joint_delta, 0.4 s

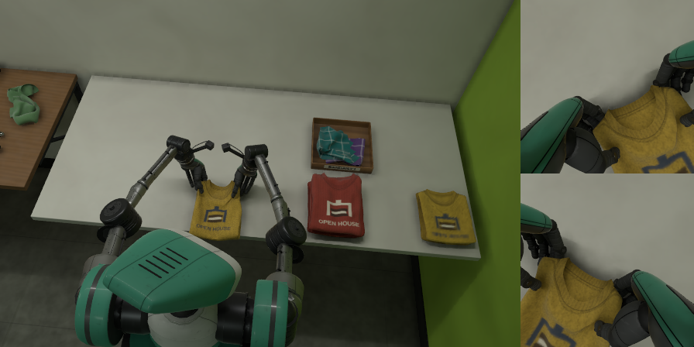R joints 77 7 -55 39 67 -88 33, 597 -40 846, -63 28 -73, 76 5 -64, 26, tips 15 27 124, 21 68 126, 4 69 125, -12 66 122, -28 68 109. L joints 80 13 -65 40 77 -85 31, 605 79 844, -62 -27 -74, -77 4 63, 25, tips 15 -27 124, 21 -68 126, 4 -67 125, -13 -65 122, -28 -70 110. Torso joints 230. Base. Camera -288 -185 2262, 57 3 -82, 9 -100 2

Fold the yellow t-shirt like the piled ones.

R500500500500500500500504t500497500i500501500m500501500r500504500l500503500 L500500500500500500500505t500504501i500498500m500497500r501495500l501498499
